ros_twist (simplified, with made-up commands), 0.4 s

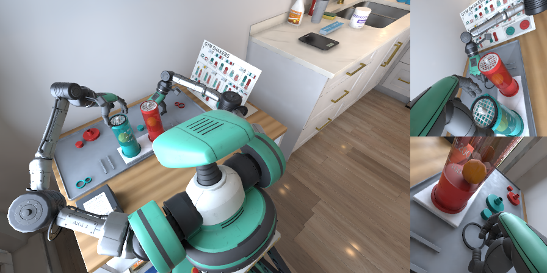R 673 -90 32, 0 -1 -100, -1 100 -1, 10, tips 17 29 107, 18 65 108, 6 43 74, -10 40 66, -22 39 60. L 566 113 230, -1 -2 -100, -50 87 -1, 70, tips 15 -4 125, 24 -89 126, 6 -89 126, -10 -40 63, -22 -39 57. Base. Camera -116 193 786, 53 -39 -75, -61 -79 -2

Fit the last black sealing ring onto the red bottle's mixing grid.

right_twist: {linear: {x: 0.000, y: 0.000, z: 0.000}, angular: {x: 0.00, y: 0.00, z: 0.00}}
right_gripper: {position: 0.010}
right_thumb: {thumb_x: 0.000, thumb_y: 0.000, thumb_z: 0.000}
right_index: {index_x: 0.000, index_y: 0.000, index_z: 0.000}
right_middle: {middle_x: 0.000, middle_y: 0.000, middle_z: 0.000}
right_ring: {ring_x: 0.000, ring_y: 0.000, ring_z: 0.000}
right_little: {little_x: 0.000, little_y: 0.000, little_z: 0.000}
left_twist: {linear: {x: 0.001, y: 0.000, z: 0.011}, angular: {x: 0.00, y: 0.00, z: 0.00}}
left_gripper: {position: 0.076}
left_thumb: {thumb_x: 0.000, thumb_y: 0.000, thumb_z: 0.000}
left_index: {index_x: 0.000, index_y: 0.000, index_z: 0.000}
left_middle: {middle_x: 0.000, middle_y: 0.000, middle_z: 0.000}
left_ring: {ring_x: 0.000, ring_y: 0.000, ring_z: 0.006}
left_little: {little_x: 0.000, little_y: 0.000, little_z: 0.003}
cmd_vel: {linear: {x: 0.000, y: 0.000}, angular: {z: 0.000}}
